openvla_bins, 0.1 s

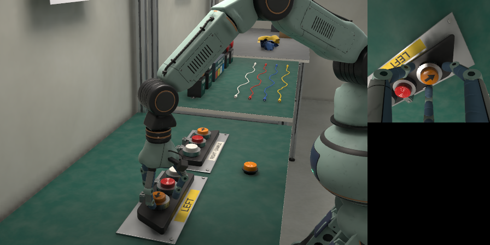R -60 178 1000, -1 94 35, -99 5 -16, 63, tips 0 -40 147, 34 19 147, -34 20 147. Base. Camera 1368, 1 -94 -34

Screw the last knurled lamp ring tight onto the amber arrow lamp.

128 129 128 128 92 114 112 128 128 128 128 128 128 128 128 128 128 128 128
